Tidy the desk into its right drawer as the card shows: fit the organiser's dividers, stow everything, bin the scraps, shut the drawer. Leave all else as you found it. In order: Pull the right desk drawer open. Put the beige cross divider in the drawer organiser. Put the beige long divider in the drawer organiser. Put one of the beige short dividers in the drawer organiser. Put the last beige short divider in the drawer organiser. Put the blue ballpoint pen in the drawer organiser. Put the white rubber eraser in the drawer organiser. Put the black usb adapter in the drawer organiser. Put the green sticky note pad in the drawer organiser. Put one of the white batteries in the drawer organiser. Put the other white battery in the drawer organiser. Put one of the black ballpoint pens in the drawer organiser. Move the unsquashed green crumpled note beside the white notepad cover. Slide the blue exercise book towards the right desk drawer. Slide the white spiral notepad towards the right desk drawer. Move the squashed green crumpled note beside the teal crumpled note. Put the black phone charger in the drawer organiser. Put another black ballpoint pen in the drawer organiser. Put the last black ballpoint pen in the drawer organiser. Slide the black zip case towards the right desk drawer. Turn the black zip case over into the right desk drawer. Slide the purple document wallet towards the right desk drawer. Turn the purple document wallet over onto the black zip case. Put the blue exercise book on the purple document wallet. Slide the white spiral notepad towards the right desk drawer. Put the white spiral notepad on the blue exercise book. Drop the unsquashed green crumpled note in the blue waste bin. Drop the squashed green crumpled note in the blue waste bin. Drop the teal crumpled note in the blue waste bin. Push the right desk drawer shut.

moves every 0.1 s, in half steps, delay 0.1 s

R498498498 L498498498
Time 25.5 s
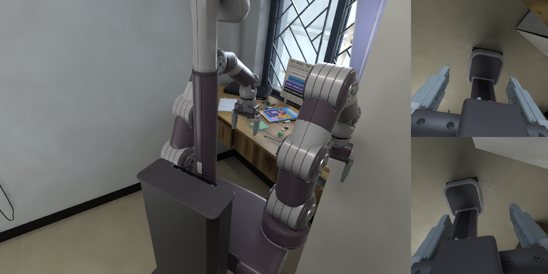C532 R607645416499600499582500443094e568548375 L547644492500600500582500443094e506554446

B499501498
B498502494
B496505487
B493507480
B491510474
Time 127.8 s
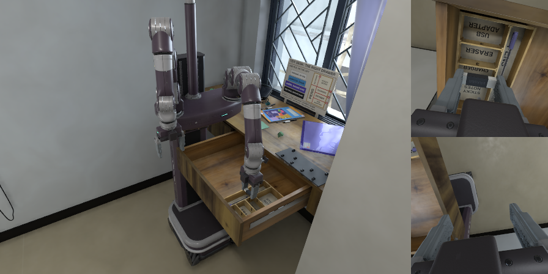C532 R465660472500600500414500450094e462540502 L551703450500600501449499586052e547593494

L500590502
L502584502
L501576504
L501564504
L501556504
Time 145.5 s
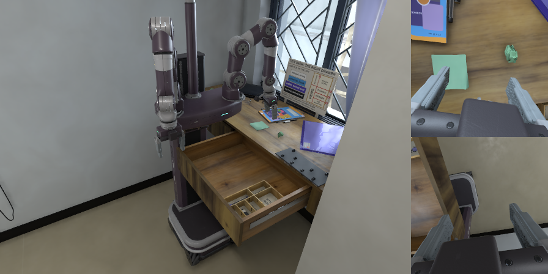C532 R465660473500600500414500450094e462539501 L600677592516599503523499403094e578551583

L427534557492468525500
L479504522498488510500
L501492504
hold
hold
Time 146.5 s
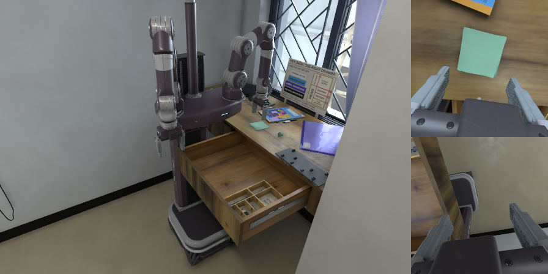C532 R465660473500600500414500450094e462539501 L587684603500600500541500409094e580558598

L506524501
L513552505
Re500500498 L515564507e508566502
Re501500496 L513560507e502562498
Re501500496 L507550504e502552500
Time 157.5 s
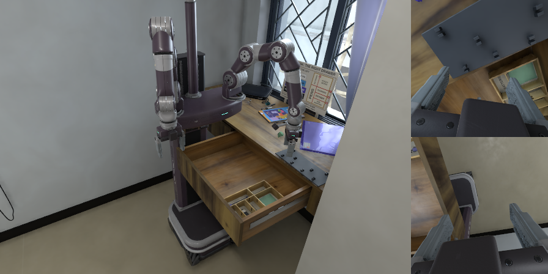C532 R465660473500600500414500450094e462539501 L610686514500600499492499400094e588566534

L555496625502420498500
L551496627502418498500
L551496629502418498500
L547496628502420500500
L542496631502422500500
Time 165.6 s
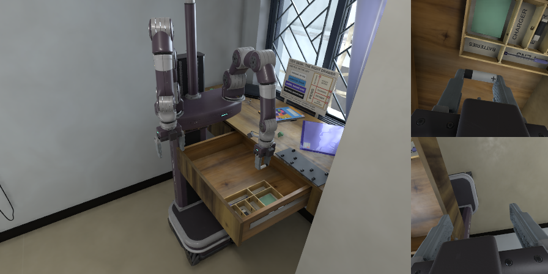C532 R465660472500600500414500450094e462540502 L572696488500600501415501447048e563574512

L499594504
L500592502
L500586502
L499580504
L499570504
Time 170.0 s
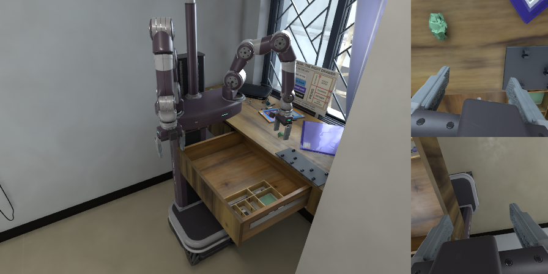C532 R465660473500600500414500450094e462540502 L610685552499600499533499406094e591561558

L502498644504418499500
L494496642504420499500
L494496642502424500500
L499498641502432500500
L506498643504438501500
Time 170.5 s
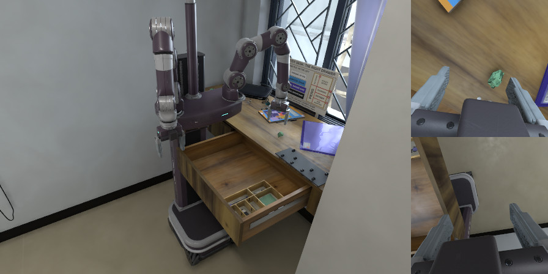C532 R465660473500600500414500450094e462540502 L612685588500600498588499452094e592561584

L513498640504446501500
L519498642504452501500
L519498642504454501500
L521498642504454501500
L521498640504454501500
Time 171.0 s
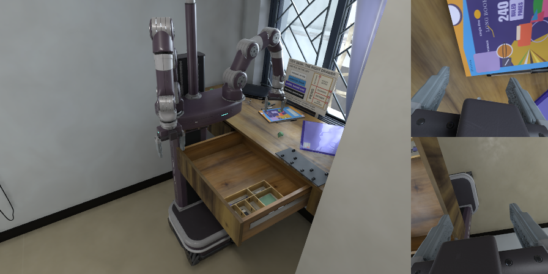C532 R465660473500600500414500450094e462540502 L616684625500600499600500499094e589566606

L521498642504454501500
L519498640502456498500
L514498610502464498500
L506498555
hold
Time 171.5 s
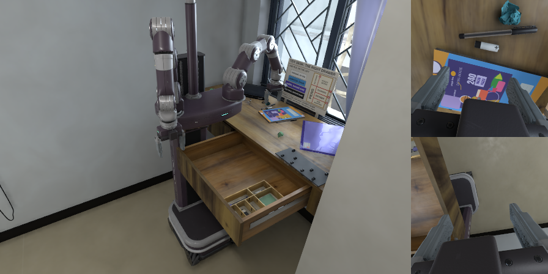C532 R465660473500600500414500450094e462540502 L621684660500600498593501537094e588578623

hold
hold
hold
hold
L500500498
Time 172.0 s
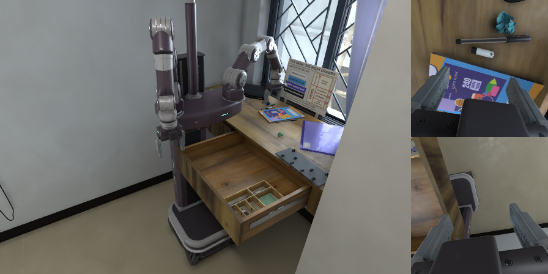C532 R465660473500600500414500450094e462540502 L622684662500600500592500538094e588579624

hold
L499498496
hold
hold
L497520505500502500465
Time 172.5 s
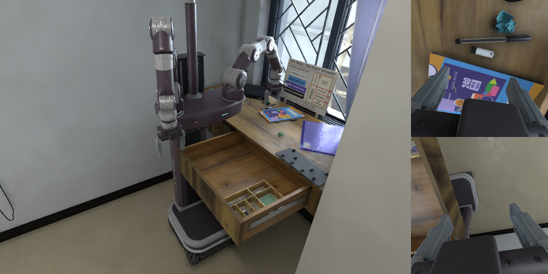C532 R465660473500600500414500450094e462540502 L622684662500600500592500538094e588579624

L493542513500504500500
L492552517500506500500
L493546515500506500500
L496526509
L498508502
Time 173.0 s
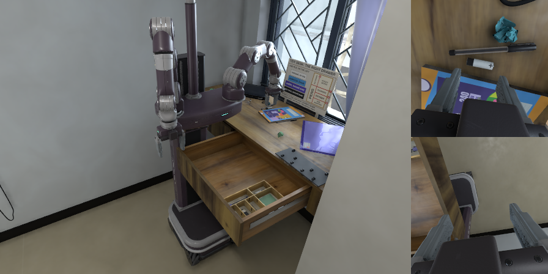C532 R465660473500600500414500450094e462540502 L621694665500600499594501535059e589588627

hold
hold
hold
hold
L498522500
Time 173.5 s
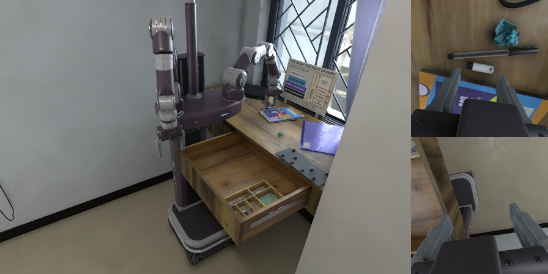C532 R465660473500600500414500450094e462540502 L621695665500600500594500534059e589589628

L498542500
L498536500502502500500
L500516498
hold
hold
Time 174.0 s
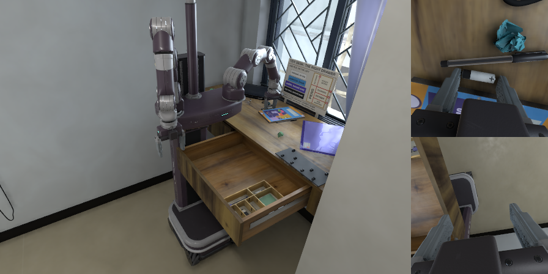C532 R465660473500600500414500450094e462540502 L621702665499600500594500534059e590594629

hold
hold
L498498500500500500460
L498498500500500500460
L498498498500500498460
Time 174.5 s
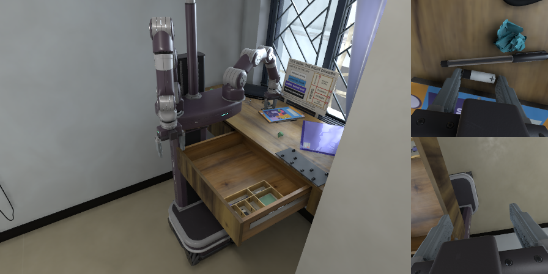C532 R465660473500600500414500450094e462540502 L621702666500600500594500534049e590594629

L498498498500500498490
L498498498500500500490
L498498498500500500490
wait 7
L498496498
hold
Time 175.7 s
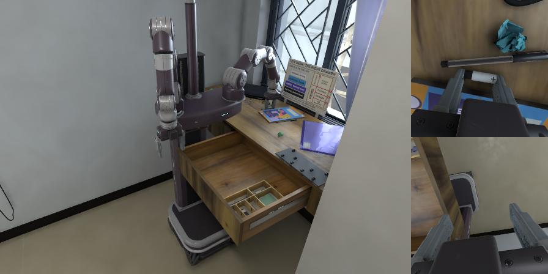C532 R465660473500600500414500450094e462540502 L621702665500600500594500534048e590594629

L498498498
hold
L498492498
L498460498
L499426494
L497420469500508500500
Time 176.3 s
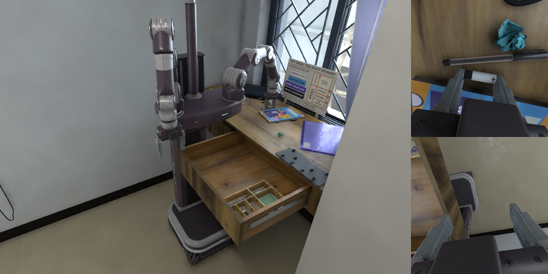C532 R465660473500600500414500450094e462540502 L620699665500600500594499534048e590591628

L492438437500520502500
L488466401500530502500
L486486374498538502500
L485496359498544502500
L483498359498544502500
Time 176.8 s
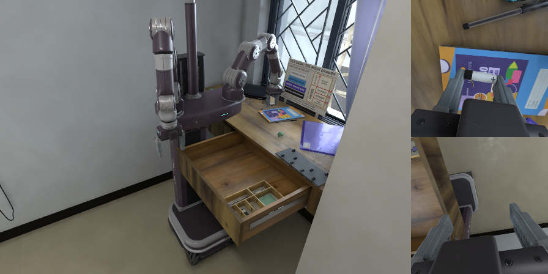C532 R465660473500600500414500450094e462540502 L618687646500600501599500514048e589573617

L483498361498544500500
L483498359498544500500
L485498359498546502500
L487500358498550502500
L493500359498556500500
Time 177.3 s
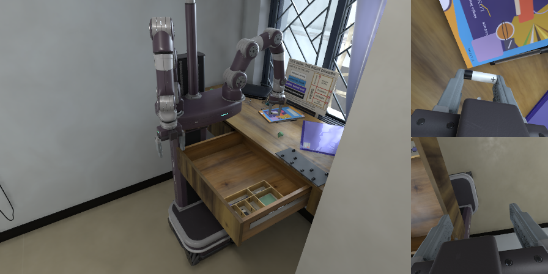C532 R465660473500600500414500450094e462540502 L615687610500600501597500474048e591565597

L499500360498564500500
L505498360498570502500
L508498358496574501500
L501500359496576501500
L489500360496576501500
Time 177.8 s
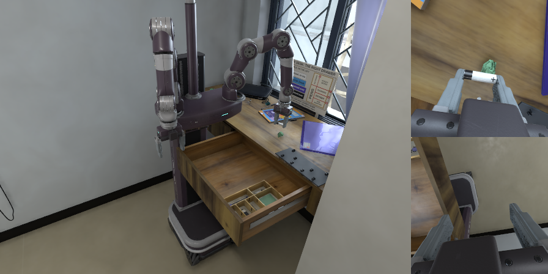C532 R465660473500600500414500450094e462540502 L615687573500600502566501425048e595563572

L470500362498576502500
L455498367498576502500
L445498371496576501500
L439500373496576501500
L435500379498572502500
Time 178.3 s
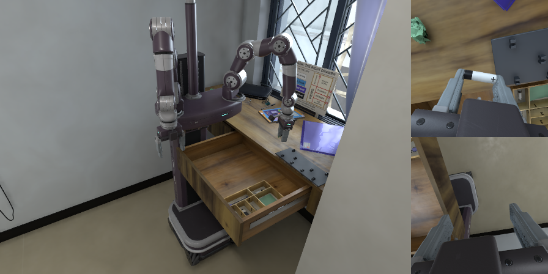C532 R465660473500600500414500450094e462540502 L608687537500600502503502400048e589563546

L429498379498570502500
L424498382498568502500
L418500385497568503500
L415500388497566503500
L418506393497564503500
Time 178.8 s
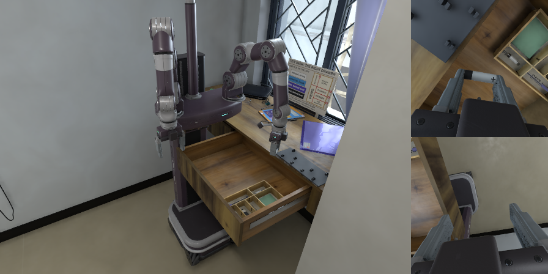C532 R465660472500600500414500450094e462540502 L589687506501600502443502418048e574565526

L431530408498554502500
L448556433498540502500
L470578462498524502500
L489588487
L498590500
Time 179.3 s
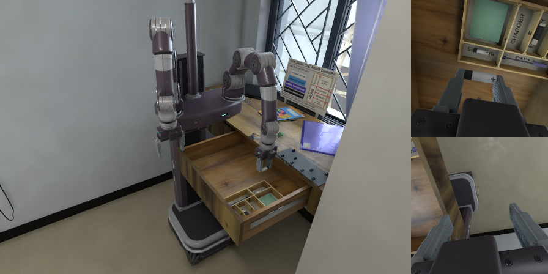C532 R465660472500600500414500450094e462540502 L573698485500600502414501448048e563577511

L500590502
L500592502
L500590502
L500578502
L500560502
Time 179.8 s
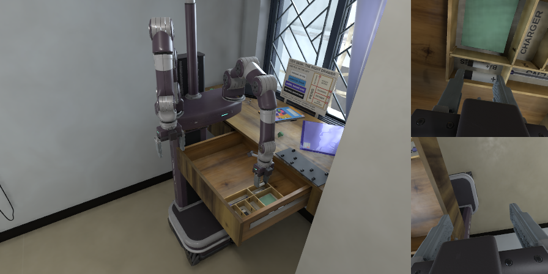C532 R465660472500600500414500450094e462540502 L573722485500600502414501449048e566598504

L500548502
L500538502
L500520500
hold
L500500502
